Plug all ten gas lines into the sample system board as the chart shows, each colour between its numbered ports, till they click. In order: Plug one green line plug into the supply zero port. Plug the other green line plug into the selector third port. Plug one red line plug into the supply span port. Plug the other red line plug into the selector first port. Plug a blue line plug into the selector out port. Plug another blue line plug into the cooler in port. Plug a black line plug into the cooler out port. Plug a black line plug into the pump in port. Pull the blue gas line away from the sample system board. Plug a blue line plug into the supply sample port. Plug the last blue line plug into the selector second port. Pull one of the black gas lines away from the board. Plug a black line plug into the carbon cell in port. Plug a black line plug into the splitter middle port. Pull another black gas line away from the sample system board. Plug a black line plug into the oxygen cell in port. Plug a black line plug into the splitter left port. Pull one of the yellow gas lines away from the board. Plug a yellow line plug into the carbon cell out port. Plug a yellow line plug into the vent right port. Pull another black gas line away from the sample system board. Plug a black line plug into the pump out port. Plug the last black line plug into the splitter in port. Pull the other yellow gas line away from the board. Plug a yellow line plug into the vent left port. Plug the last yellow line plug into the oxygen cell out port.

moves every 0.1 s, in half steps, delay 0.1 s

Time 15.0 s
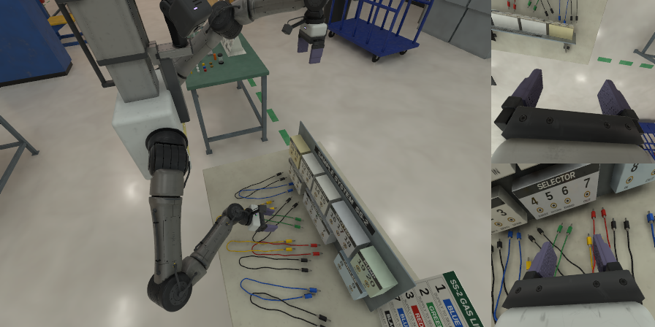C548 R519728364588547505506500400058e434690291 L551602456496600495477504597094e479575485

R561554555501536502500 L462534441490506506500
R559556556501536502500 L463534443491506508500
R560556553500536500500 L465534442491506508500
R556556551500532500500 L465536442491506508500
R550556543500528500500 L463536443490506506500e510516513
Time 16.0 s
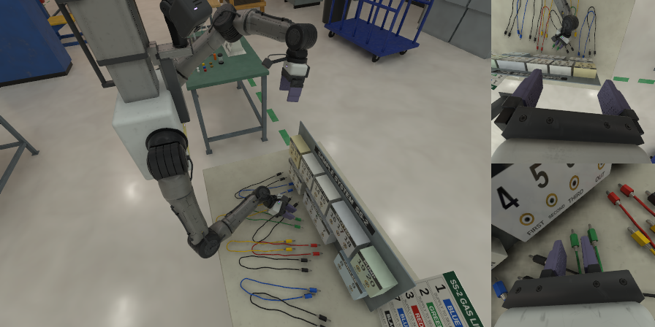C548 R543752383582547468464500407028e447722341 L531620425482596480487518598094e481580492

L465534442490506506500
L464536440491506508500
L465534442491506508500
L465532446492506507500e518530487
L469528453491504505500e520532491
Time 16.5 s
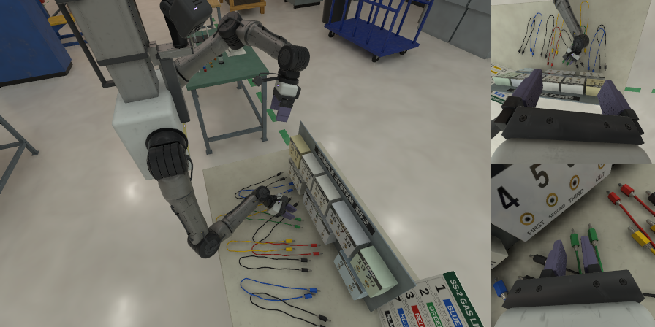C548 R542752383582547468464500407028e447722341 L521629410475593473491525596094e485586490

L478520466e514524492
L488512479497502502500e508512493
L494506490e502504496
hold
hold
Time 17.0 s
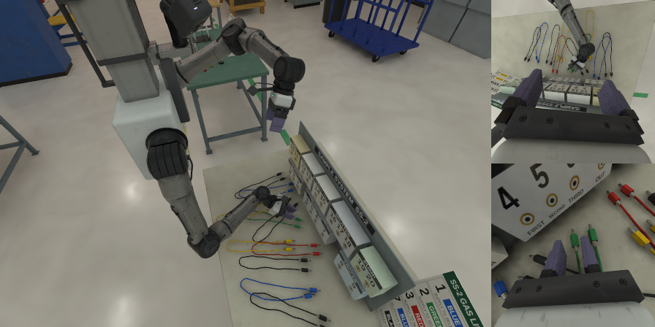C548 R542752383582547468464500407028e447721340 L516633403472592471492528596094e488591488

hold
R509508495500496500500
R520514491500492500500
R527518487500490500500
R528520489500492500500
R517516493
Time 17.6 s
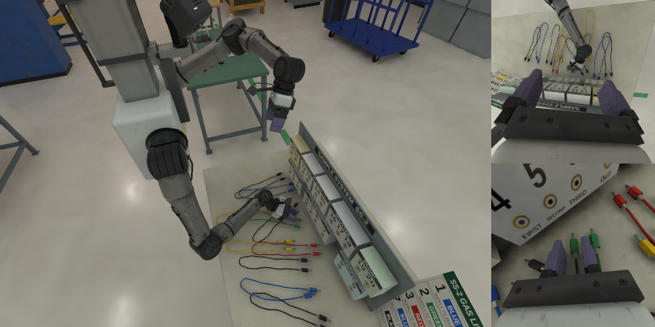C548 R547755381584547473469500405028e449721338 L517633403473592471492528596094e488591488

R506508499
R500504500
hold
hold
R500500500500500500472
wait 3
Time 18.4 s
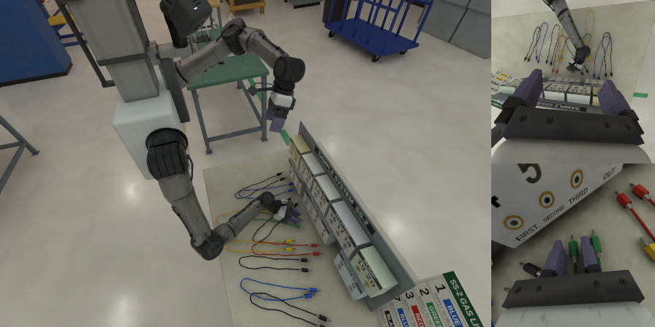C548 R548757381584547473470500405028e451720338 L517633403472592471492528596094e488591488

hold
hold
hold
hold
R498498501
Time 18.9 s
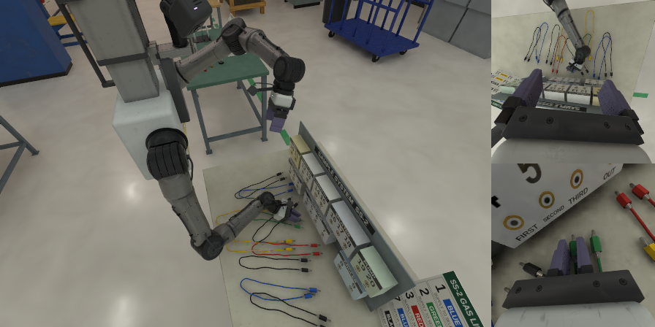C548 R548757381584547473470500405015e451720338 L517633403472592471492528596094e488591488

R495486503
R487472505500498500500
R467458514500490500500
R444448527500480500500
R427448541500474500500
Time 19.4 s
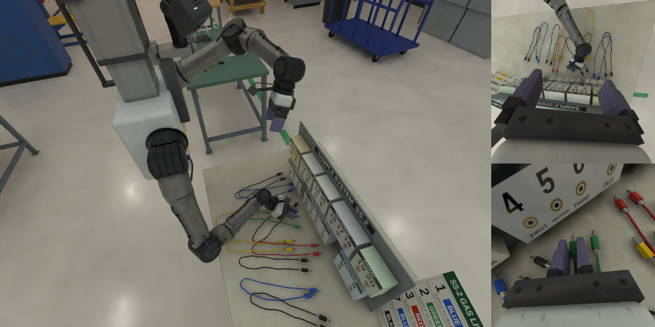C548 R543750383585547478475500403015e449720336 L517633404473592471492528596094e488591488

R425452554500474500500
R434458570500472500500
R444466584502472499500
R458476595502474499500
R470484602500474500500
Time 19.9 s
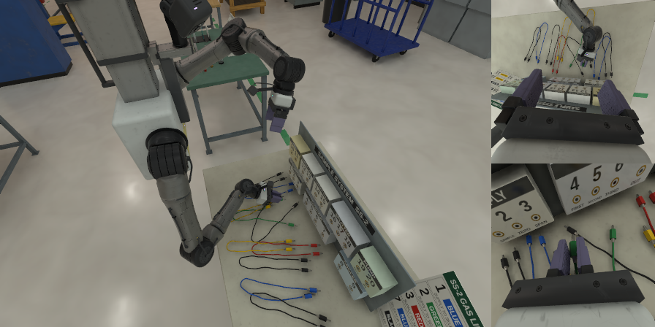C548 R526739401588547500499500400015e442719331 L517633403472592471492528596094e488591488

R494492602500472500500
R517500594500474500500
R546510573500476500500
R562518552500478500500
R557518527
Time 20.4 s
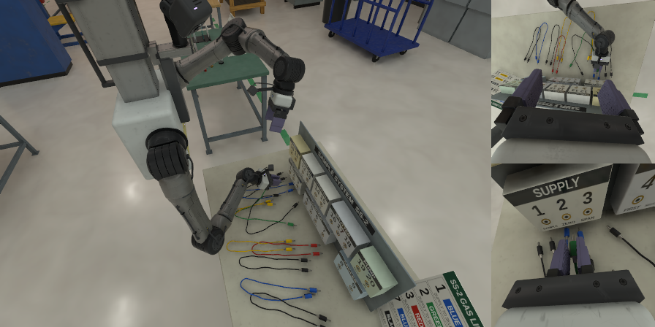C548 R530739425586547519522500402015e451721343 L516633404472592471492528596094e488591488

R541512511
R519506505501498502500
R507502501
hold
hold
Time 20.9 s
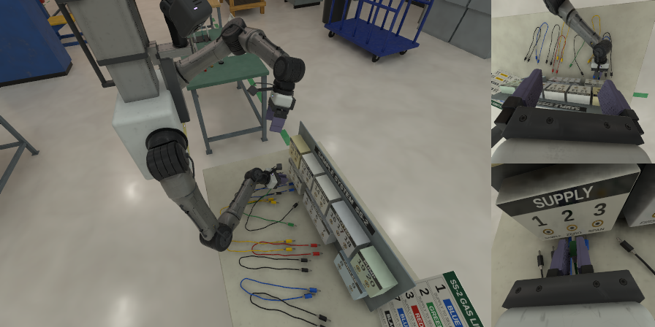C548 R537741427585547523526500404015e459720345 L517633403473592471492528596094e488591488

R517500506
R533500509e514500520
R535500510e515500519
R523502508502500499500e514500513
R521500504
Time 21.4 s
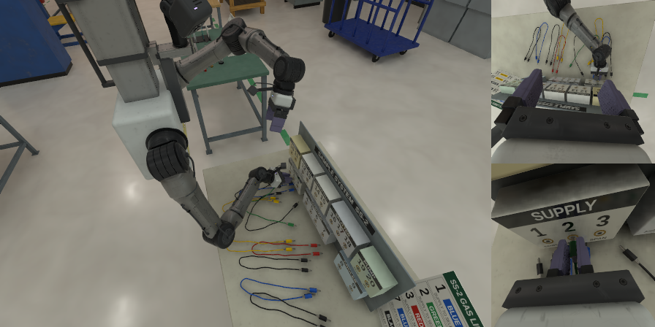C548 R543741429585547523526500403015e461720348 L516633404472592471492528596094e488591488

R526496506
R526496506
R529494507
R529492507
R525490504
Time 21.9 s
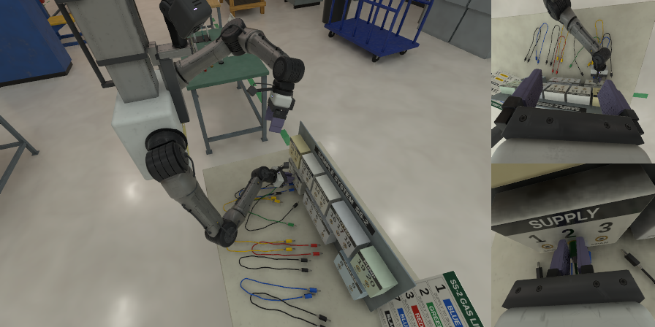C548 R545741430584548523526501404015e464720349 L516633403472591471492528596094e488591488

R520492503
R512496500
R510496501
hold
hold
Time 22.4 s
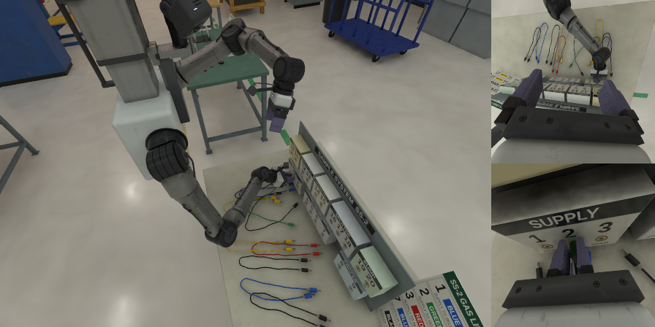C548 R545741430585548523526501404015e464720349 L516633403472592471492528596094e488591488

R505498502501500497510
R502500499501500497507
R500500500
hold
hold
R497498499499502498506
